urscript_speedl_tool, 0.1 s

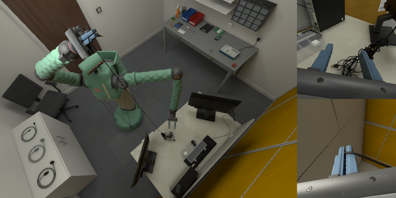R -225 317 429, 82 -53 -22, 36 78 -52, 2. L 107 1622 446, -12 28 -95, -96 20 18, 55. Camera 1815, -9 89 45, 99 10 0

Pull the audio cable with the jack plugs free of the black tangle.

speedl(in_tool([0.001, 0.000, 0.000, 0.00, 0.00, 0.00]), a=5) # right
rq_move(255) # right
speedl(in_tool([0.012, -0.001, -0.005, 0.02, 0.09, 0.04]), a=5) # left
rq_move(129) # left
